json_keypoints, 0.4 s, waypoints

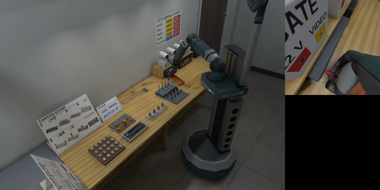R 247 -579 28, 62 -1 -78, -71 -42 -56, 1, tips 17 34 106, 19 55 108, 7 45 63. Base. Camera 914 1293 1243, -15 -79 -59, -97 23 -6
{"arm": {"points": [172.7, -577.6, 122.3, 254.8, -574.4, 34.2, 240.1, -583.2, 22.6], "thumb": [17.0, 34.4, 106.4], "index": [18.6, 55.3, 108.4], "middle": [6.6, 44.8, 63.0]}, "base": [0.0, 0.0, 0.000]}

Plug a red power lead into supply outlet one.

{"arm": {"points": [177.2, -583.8, 123.0, 259.1, -581.1, 34.8, 244.9, -589.6, 23.6], "thumb": [20.6, 51.1, 97.6], "index": [22.8, 38.5, 96.3], "middle": [6.6, 45.1, 64.1]}, "base": [0.1, 0.0, 0.000]}
